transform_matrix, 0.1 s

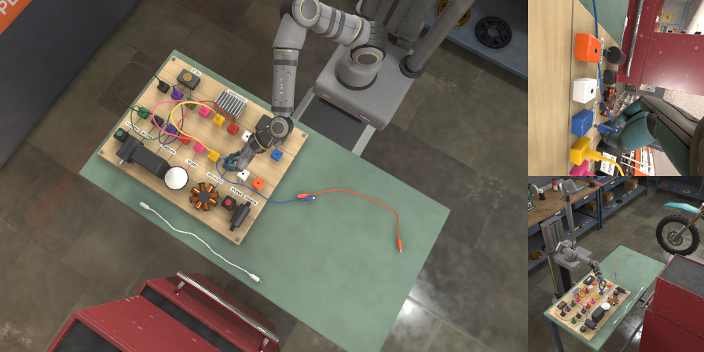R 577 -189 64, 23 -74 -64, 96 26 5, 1, tips 13 31 103, 14 50 105, 5 38 53. Base. Camera 787 75 1159, -20 -12 -97, -53 85 0
matrix: -0.128 0.964 0.232 0.577 0.624 0.260 -0.737 -0.189 -0.771 0.051 -0.635 0.064; gripper: 0.001; thumb: 0.013 0.031 0.103; index: 0.014 0.050 0.105; middle: 0.005 0.038 0.053
base: 0.000 0.000 0.000

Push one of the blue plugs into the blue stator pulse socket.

matrix: -0.141 0.965 0.220 0.578 0.636 0.259 -0.727 -0.189 -0.759 0.037 -0.650 0.059; gripper: 0.000; thumb: 0.015 0.048 0.097; index: 0.016 0.034 0.098
